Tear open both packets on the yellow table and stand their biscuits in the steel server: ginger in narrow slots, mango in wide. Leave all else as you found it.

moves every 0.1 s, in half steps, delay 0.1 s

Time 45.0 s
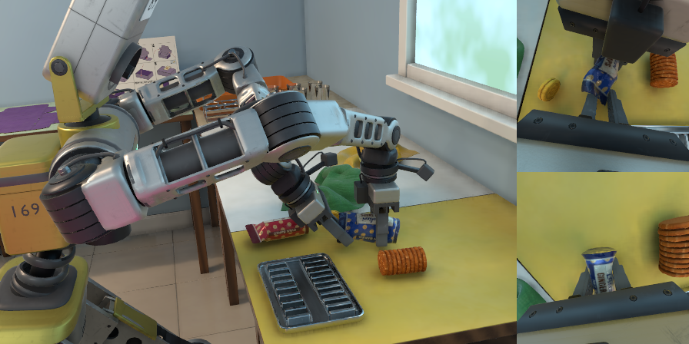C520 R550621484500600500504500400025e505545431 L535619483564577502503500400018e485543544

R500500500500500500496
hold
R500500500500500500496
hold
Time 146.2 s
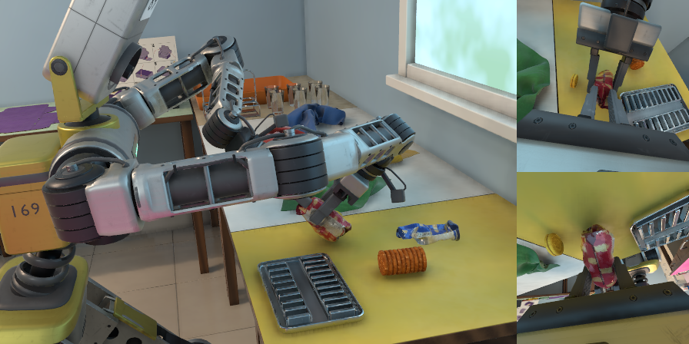C520 R519607488435574514480500402037e508558427 L517600489572568485479500402017e476539565

L500500500500500500497
hold
L500500500500500500497
hold
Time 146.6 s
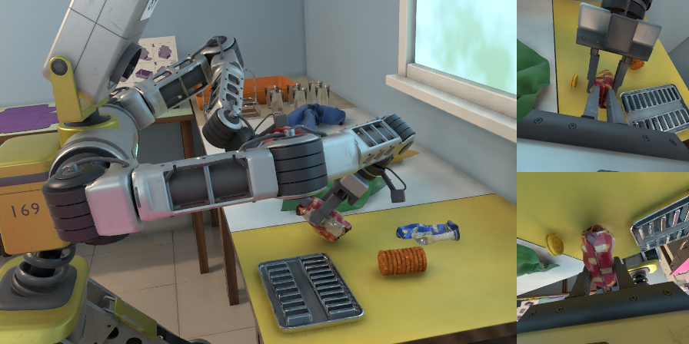C520 R519607488435574514480500402037e508558427 L517600489572568485479500402011e476539565

L500500500500500500497
hold
L500500500500500500497
hold
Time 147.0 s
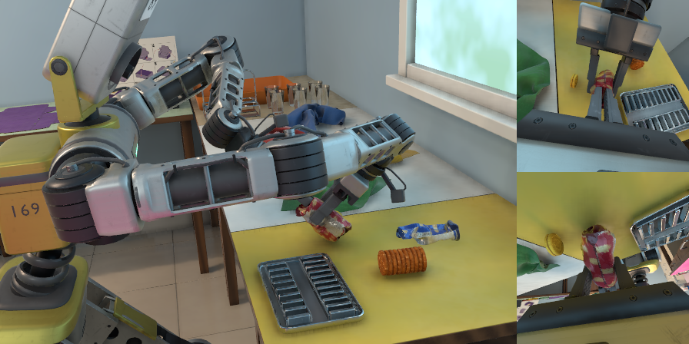C520 R519607488435574513480500402037e508558427 L517600489572568485479500402001e476538565

hold
hold
L500500500501500502500
L500496500503500508500
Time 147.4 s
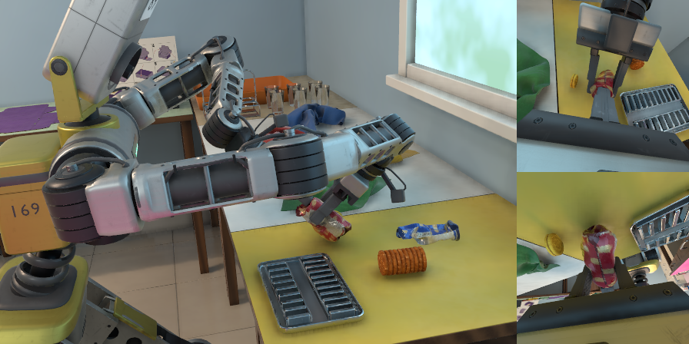C520 R519607488435574514480500402037e508558427 L517600489572568485479500402000e476538565

L499490498504502512500
L499488498503502515500
L500488500503500515500
L500490500503500515500
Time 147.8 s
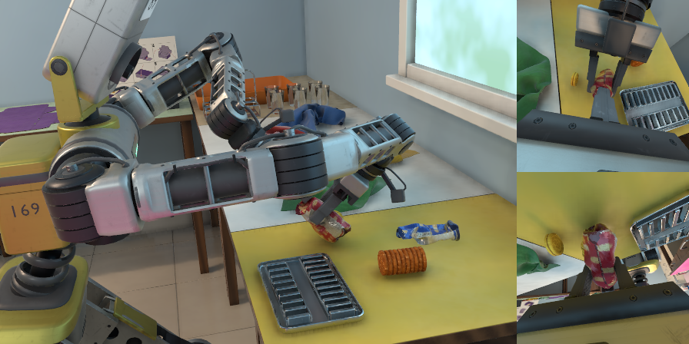C520 R519607488435574514480500402037e508558427 L517598489565575486479500402000e475536565

L502490499503500515500
L503492501504500517500
L504492499503500515500e497488492
L502494499
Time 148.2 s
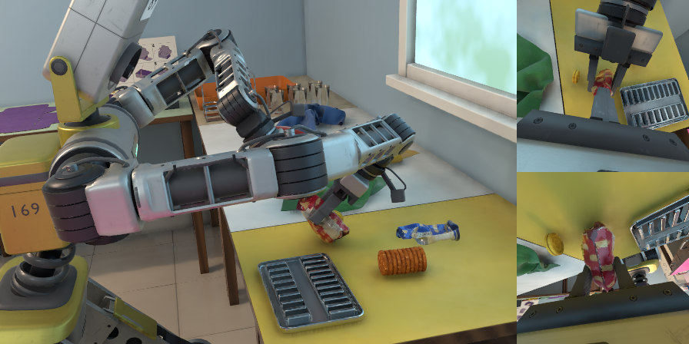C520 R519607488435574514480500402037e508558427 L517596489556582488479500402000e474535565

hold
hold
hold
R500500500 L500500500501500502500
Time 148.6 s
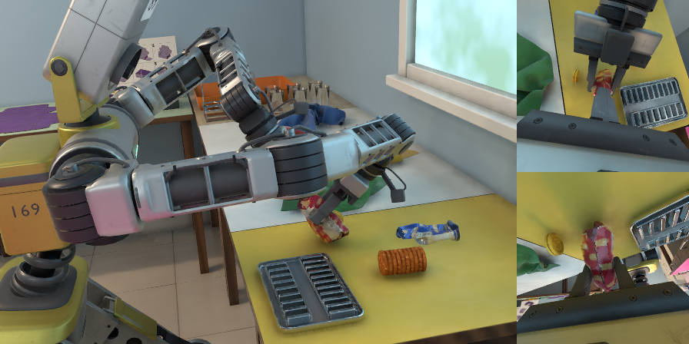C520 R519607488435574514480500402037e508558427 L518595488554583488479500402000e474533564

hold
hold
hold
hold
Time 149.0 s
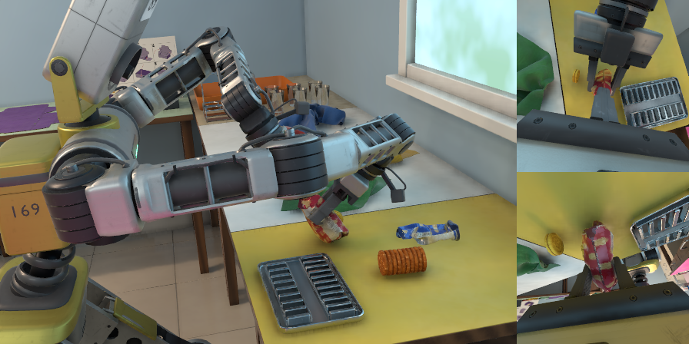C520 R519607488435574514480500402037e508558427 L518595488554583488479500402000e474533564

hold
hold
hold
hold
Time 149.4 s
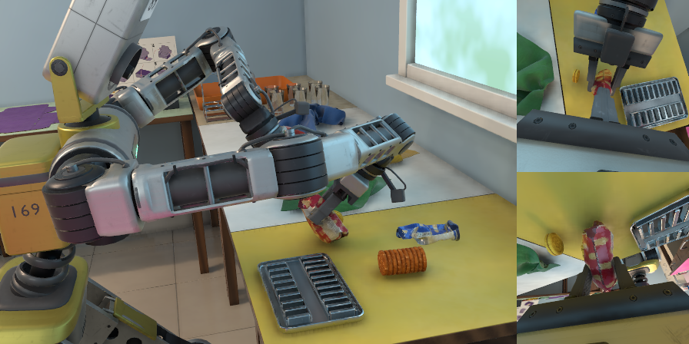C520 R519607488435574514480500402037e508558427 L518595488554583488479500402000e474533564

hold
hold
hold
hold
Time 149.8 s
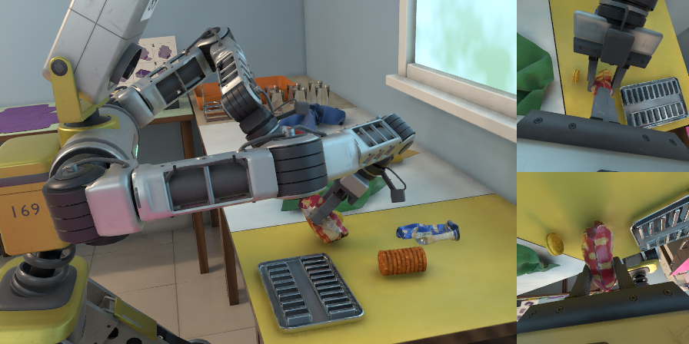C520 R519607488435574514480500402037e508558427 L518595488554583488479500402000e474533564

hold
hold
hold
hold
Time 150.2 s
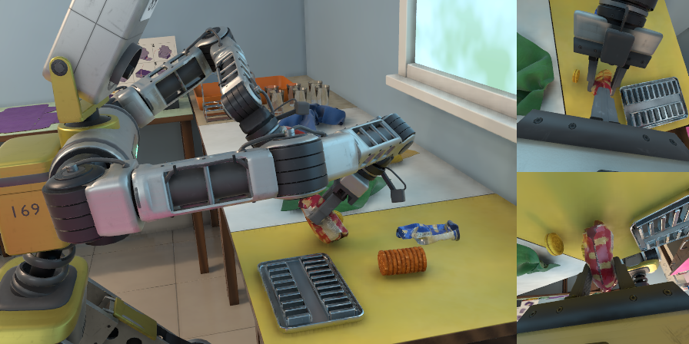C520 R519607488435574514480500402037e508558427 L518595488554583488479500402000e474533564

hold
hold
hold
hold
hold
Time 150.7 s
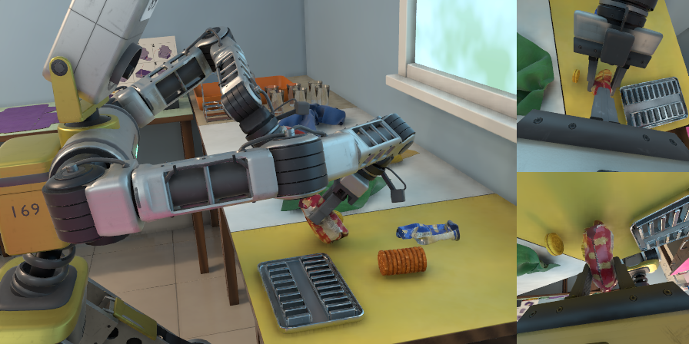C520 R519607488435574514480500402037e508558427 L518595488554583488479500402000e474533564

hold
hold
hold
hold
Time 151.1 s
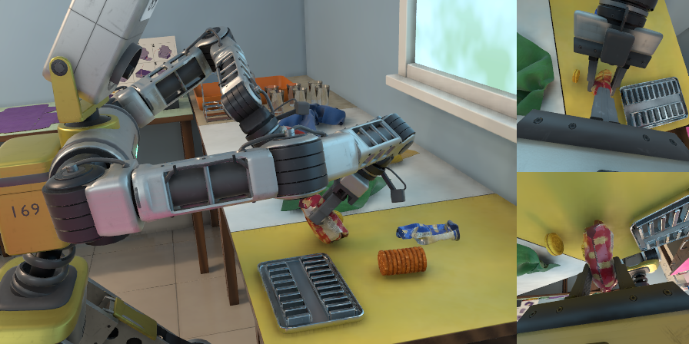C520 R519607488435574514480500402037e508558427 L518595488554583488479500402000e474533564

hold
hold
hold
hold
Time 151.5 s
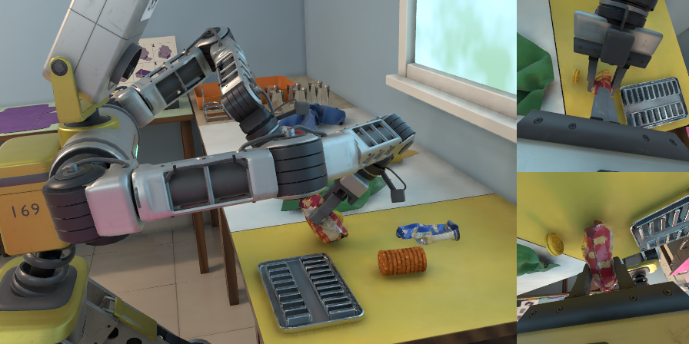C520 R519607488435574514480500402037e508558427 L518595488554583488479500402000e474533564

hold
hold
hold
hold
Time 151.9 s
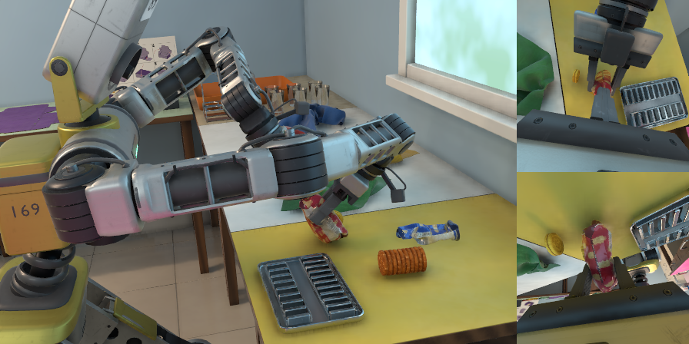C520 R519607488435574514480500402037e508558427 L518595488554583488479500402000e474533564

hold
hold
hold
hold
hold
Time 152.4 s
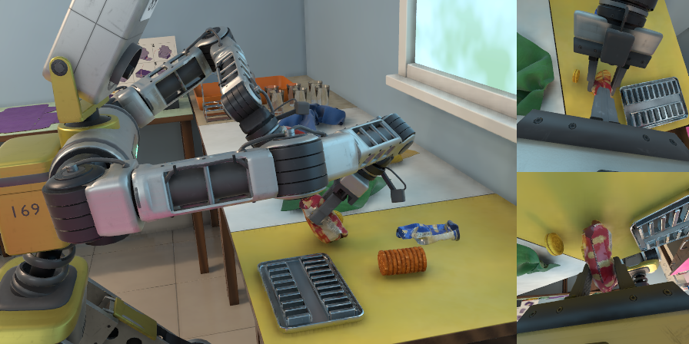C520 R519607488435574514480500402037e508558427 L518595488554583488479500402000e474533564

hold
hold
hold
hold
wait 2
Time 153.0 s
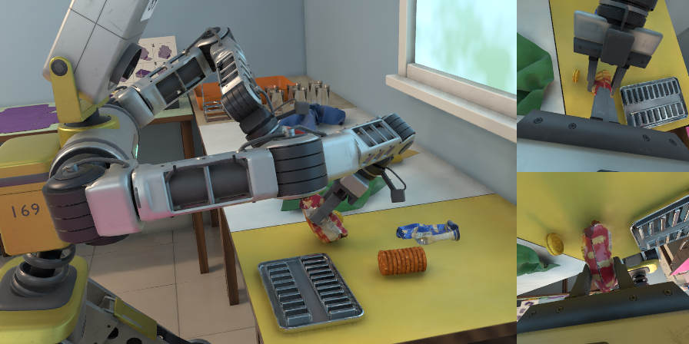C520 R519607488435574514480500402037e508558427 L518595488554583488479500402000e474533564

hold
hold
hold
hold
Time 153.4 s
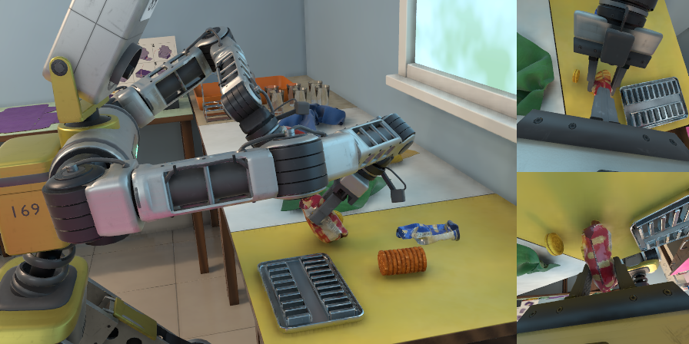C520 R519607488435574514480500402037e508558427 L518595488554583488479500402000e474533564

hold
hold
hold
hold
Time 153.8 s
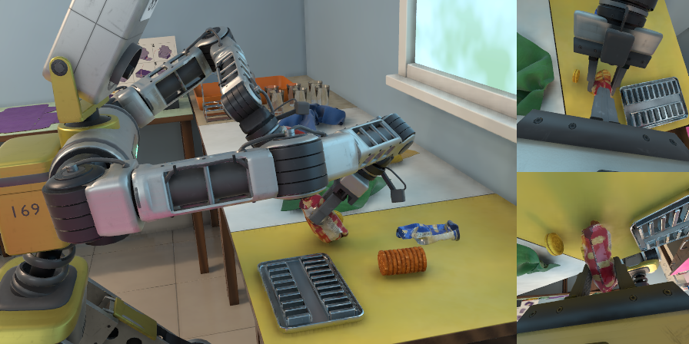C520 R519607488435574514480500402037e508558427 L518595488554583488479500402000e474533564

L502498499501500504500
L504496499501500509500
L506494498504500512500
L506494498504500512500
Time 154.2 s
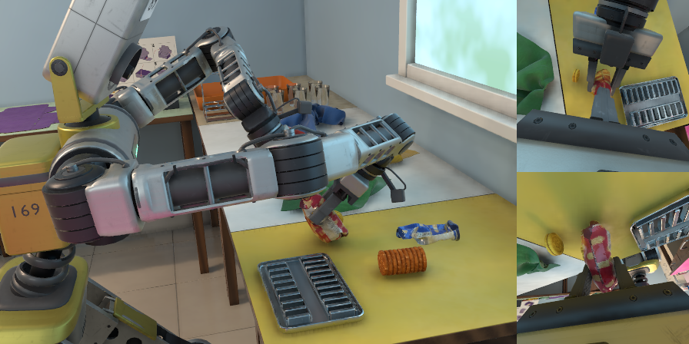C520 R519607488435574514480500402037e508558427 L518595488551585489479500402000e474533563

L509496499502500513500
L509496499502500513500
L506494498504500512500
L503494498502500511500
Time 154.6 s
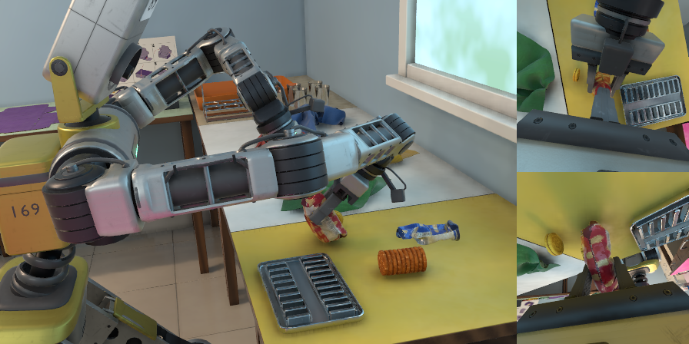C520 R519607488435574514480500402037e508558427 L520594488543590491479500402000e476534562

L503496501500500507500
hold
hold
hold
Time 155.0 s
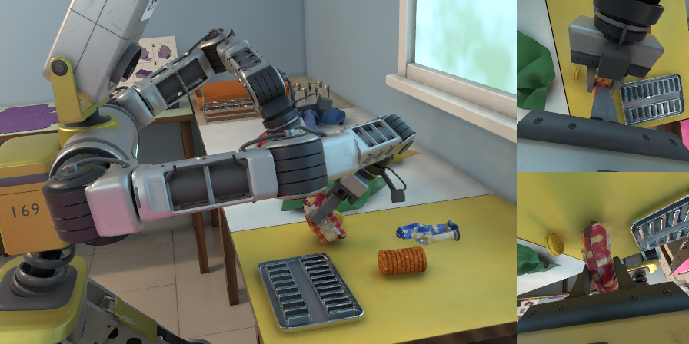C520 R519607488435574514480500402037e508558427 L520593488537592491479500402000e476534560

hold
hold
hold
hold
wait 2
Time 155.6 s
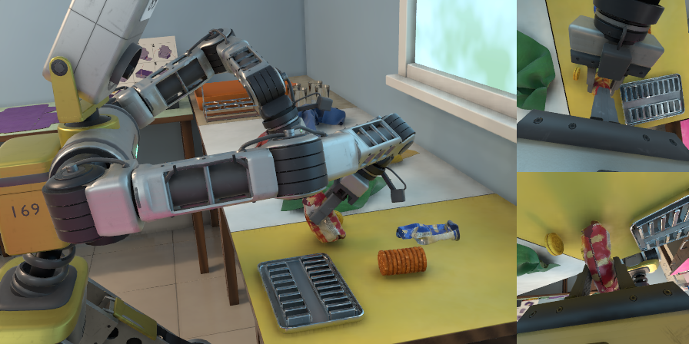C520 R519607488435574514480500402037e508558427 L520593488538592491479500402000e476534561

hold
hold
hold
hold
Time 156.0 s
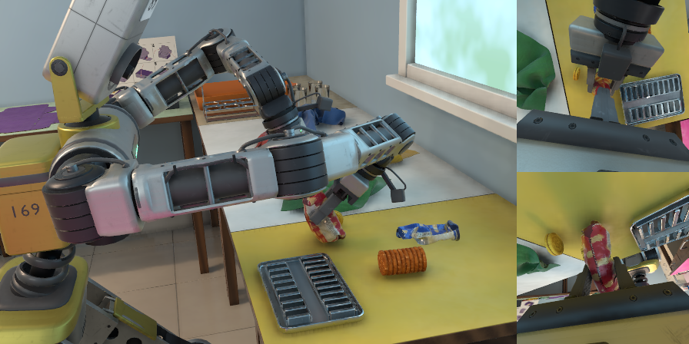C520 R519607488435574514480500402037e508558427 L520593488538592491479500402000e476534561

hold
hold
hold
hold
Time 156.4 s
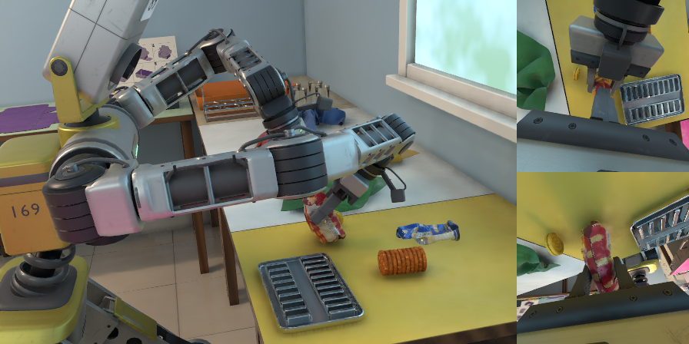C520 R519607488435574514480500402037e508558427 L520593488538592491479500402000e476534561

R500500500500500500506
hold
hold
hold
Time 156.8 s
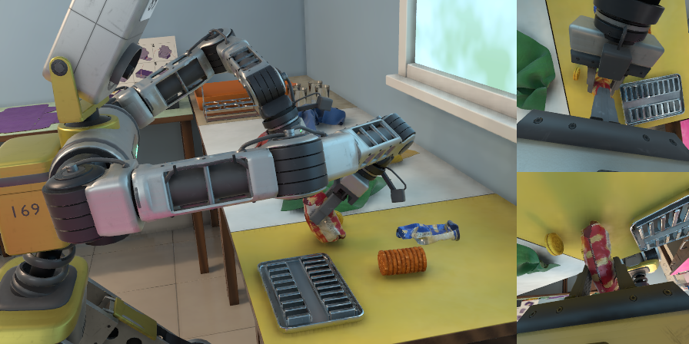C520 R519607488435574514480500402037e508558427 L520593488538592491479500402000e476534561

hold
hold
hold
hold
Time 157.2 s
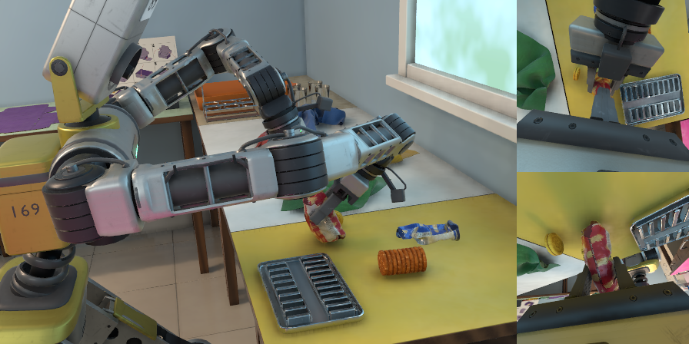C520 R519607488435574514480500402037e508558427 L520593488538592491479500402000e476534561

hold
hold
hold
R502502499499500496500 L502500499499500496500
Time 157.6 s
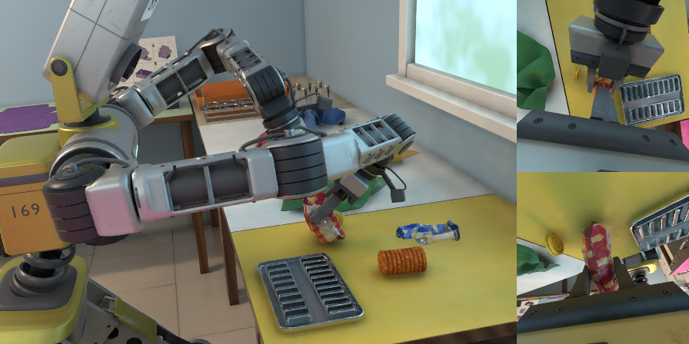C520 R519607488435574513480500402037e508558427 L520593488538592491479500402000e476534561

R506504498498500489500 L502502499499500488500
R509506496496502481500 L500506500496500481500
R512510496496502476500 L500510500496500476500
R514514495495500475500 L502514499493500473500e494496509
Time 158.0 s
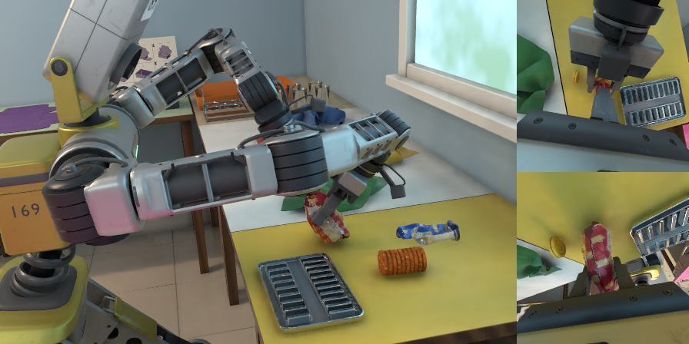C520 R520608488442581513479500402037e508556425 L520594488547588490479500402000e476534561

R514518495493500473500 L501518497493500473500
R514520495495500472500 L499522498493500473500
R514522495495500472500 L502526499493500473500
R514522495493500473500e497478495 L502526499495500475500
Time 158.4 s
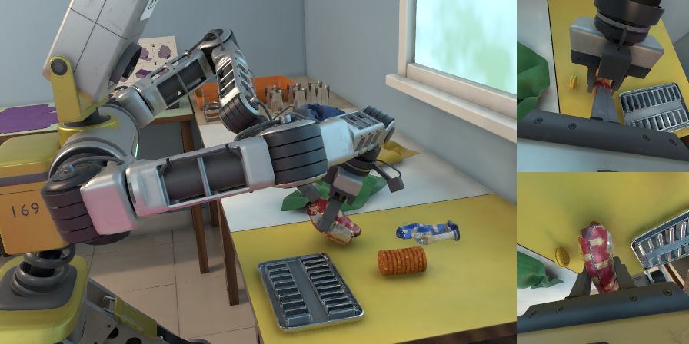C520 R523612487459591509479501402037e507552422 L520599487563576486479500402000e475534563

R512524496493500476500e496480498 L502526499496500476500
R511522498496500481500e497486499 L502524499495500479500
R509520499497500485500e498494497 L502522499496500483500
R506516498498500489500e499496498 L499518498496500488500
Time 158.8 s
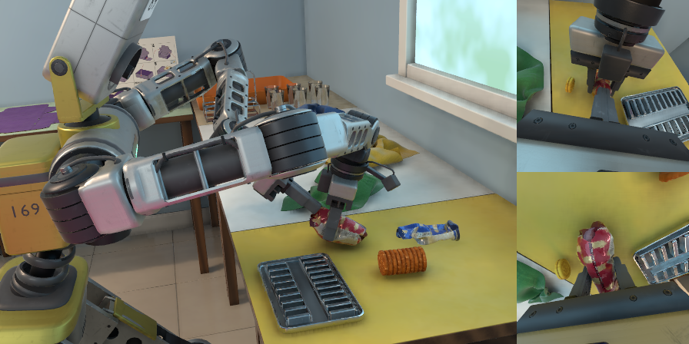C520 R526617486475597506479500402037e506548421 L521604487575564484479500402000e478540563

R503514498499500491500 L499514498499500491500
R502512499499500496500 L500510500
R500510500 L500508500
hold
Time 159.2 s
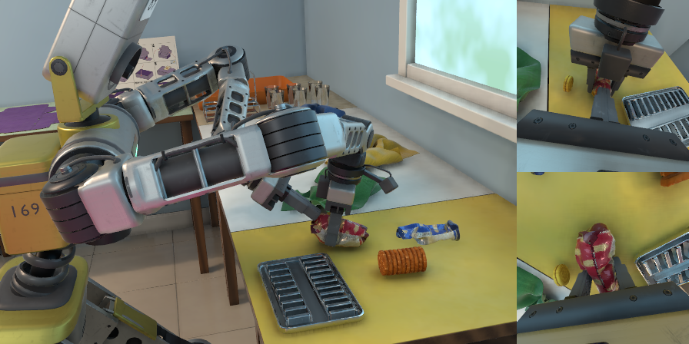C520 R526620486480598505479500402037e506548421 L521607487578560483479500402000e480544562

R500502500
L500500500
hold
hold
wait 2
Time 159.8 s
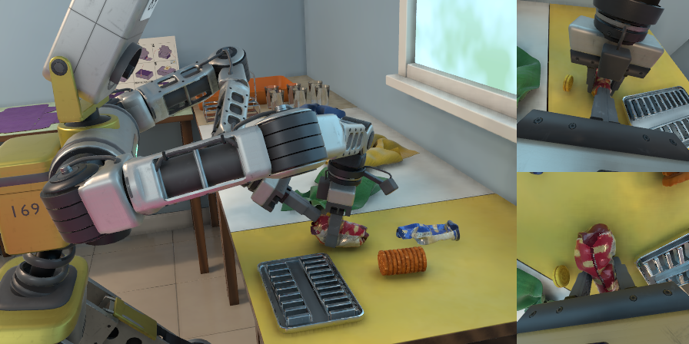C520 R526620486480598505479500402037e506548421 L521607487578560483479500402000e480545562

hold
hold
hold
hold
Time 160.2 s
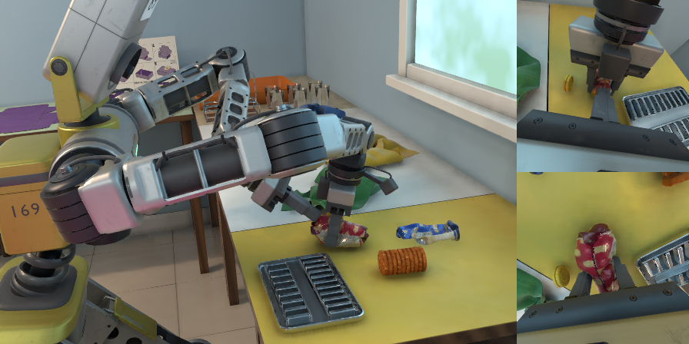C520 R526620486480598505479500402037e506548421 L521607487578560483479500402000e480545562

hold
hold
hold
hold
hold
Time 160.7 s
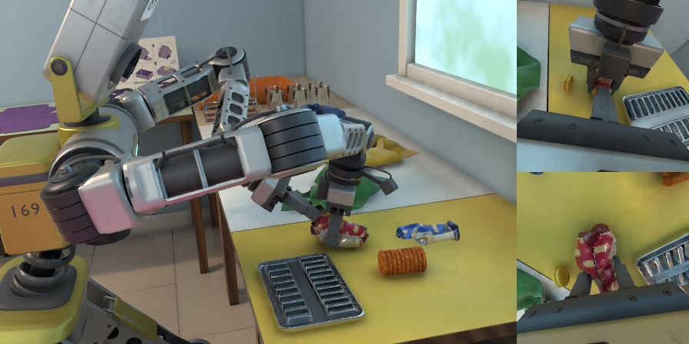C520 R526620486480598505479500402037e506548421 L521607487578560483479500402000e480545562

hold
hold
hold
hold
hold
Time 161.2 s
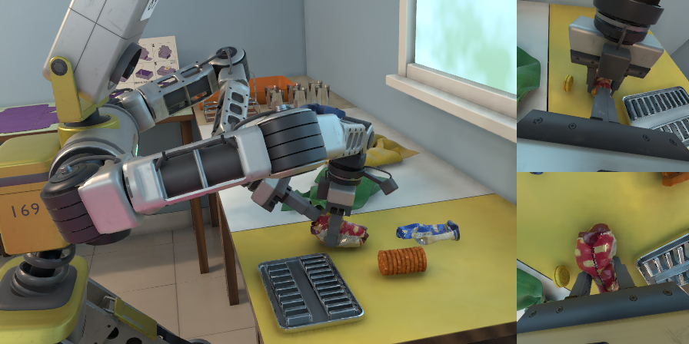C520 R526620486480598505479500402037e506548421 L521607487578560483479500402000e480545562

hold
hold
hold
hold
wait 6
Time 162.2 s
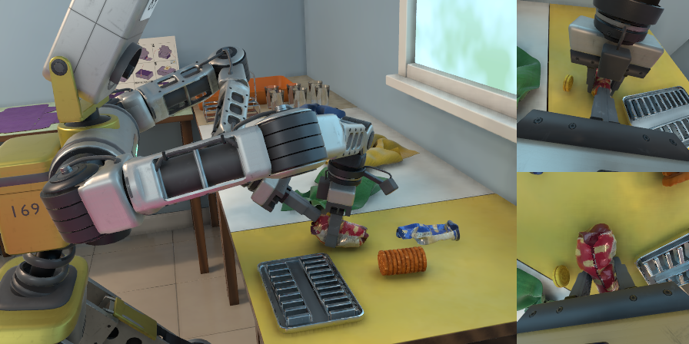C520 R526620486480598505479500402037e506548421 L521607487578560483479500402000e480545562

R500502500500500500510
R500502500500500500509
hold
hold
hold
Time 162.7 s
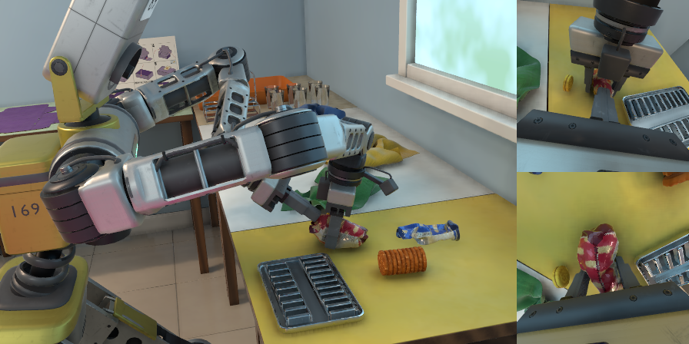C520 R526620486480598505479500402046e506548421 L521607487578560483479500402000e480545562

hold
hold
hold
hold
hold
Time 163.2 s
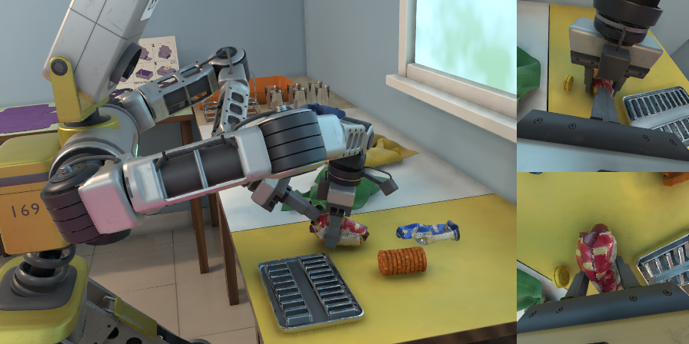C520 R526620486480598505479500402046e506548421 L521607487578560483479500402000e480544562

hold
hold
hold
hold
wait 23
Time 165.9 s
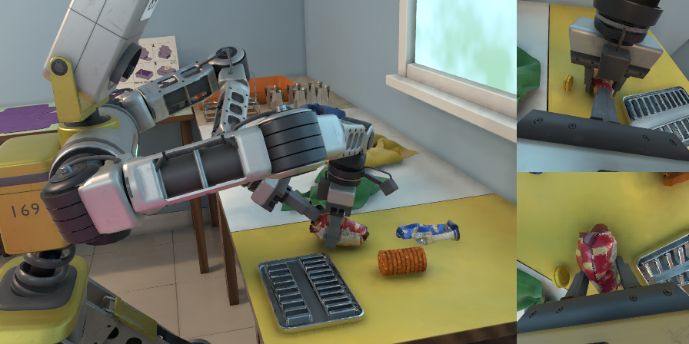C520 R526620486480598505479500402046e506548421 L521607487578560483479500402000e480545562

hold
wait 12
R500500500500500500510
hold
hold
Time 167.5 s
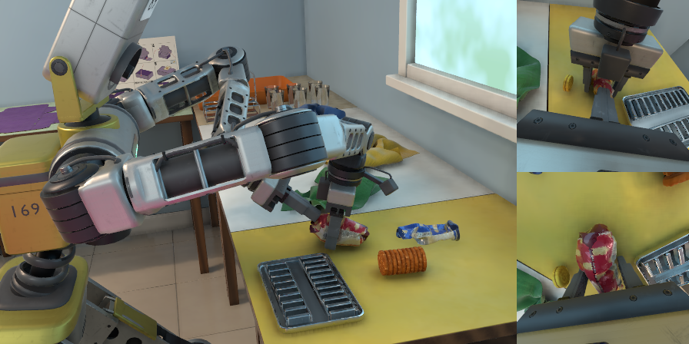C520 R526620486480598505479500402056e506548421 L521607487578560483479500402000e480545562

hold
hold
hold
hold
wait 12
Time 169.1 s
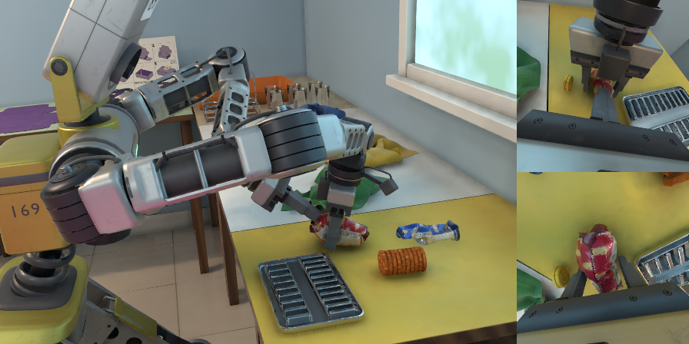C520 R526620486480598505479500402056e506548421 L521607487578560483479500402000e480545562

hold
hold
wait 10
R500496500500500500510 L500498500
R502494499 L499496498
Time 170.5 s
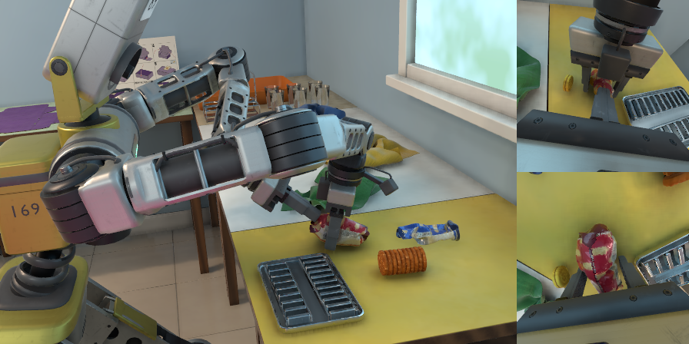C520 R526620486480598505479500402061e506548421 L521607487578560483479500402000e480545562

R502490499 L499494498
R502486499 L501494497
R503484501 L501494497
R504484499500500500514 L499492496
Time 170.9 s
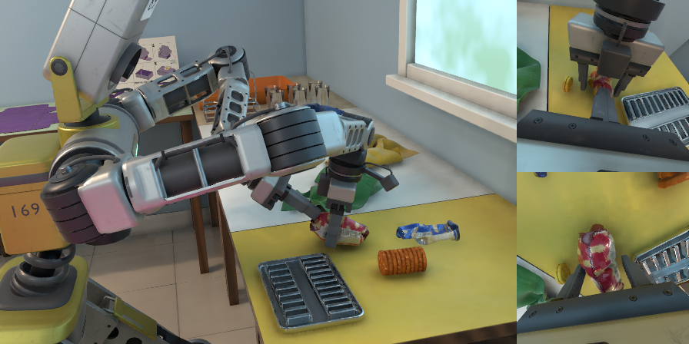C520 R527618486480598505479500402066e506547421 L521606487578560483479500402000e480544562

R504484499 L499492498
R506484498 L499492498
R509484499
R511486498 L501498497
